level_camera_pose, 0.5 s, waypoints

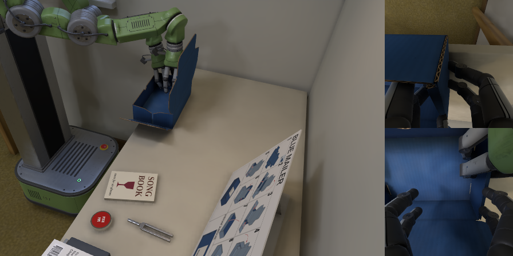R -23 715 1061, 5 100 -3, 28 1 96, 104, tips 19 -58 147, 18 62 144, -18 62 146, -18 -58 147. L -53 776 1141, 34 92 -19, 33 8 94, 3, tips 18 3 143, 18 -15 142, -18 -15 144, -18 4 143. Base. Camera 802, 4 67 74, 100 -6 0
R494679515505600497528501596104t500500500i500500500m500500500r500500500 L487694535534592481533508594003t500500500i500500500m500500500r500500500 B500500500

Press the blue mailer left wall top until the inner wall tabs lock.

R495677515503600498527501596091i500488505m500491502 L487694535533592481533508594000t500476484i500537473m500537477r500465473
